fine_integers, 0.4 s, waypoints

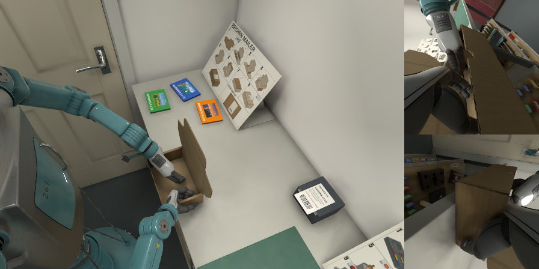R 490 -78 888, 83 -6 -56, -2 99 -13, 6, tips 16 36 124, 21 58 124, 4 57 124. L 460 60 877, 42 9 -90, -32 94 -6, 54, tips 10 -16 124, 19 -86 125, 4 -83 125. Base. Camera 355 -442 1781, 24 56 -79, 93 -37 2
48972,-7825,88796,-968,21671,-1358,609,1593,3630,12366,2084,5809,12414,392,5670,12407,46022,5957,87652,-4588,26551,258,5363,977,-1578,12372,1894,-8613,12536,395,-8269,12524,0,0,0

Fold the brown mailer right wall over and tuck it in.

49076,-8257,88625,-1016,22058,-1402,302,1573,3729,12367,2091,5665,12400,400,5627,12377,45819,6483,86162,-4541,26741,611,5629,1512,-1103,12455,2125,-8191,12504,400,-8276,12519,-48,-4,4
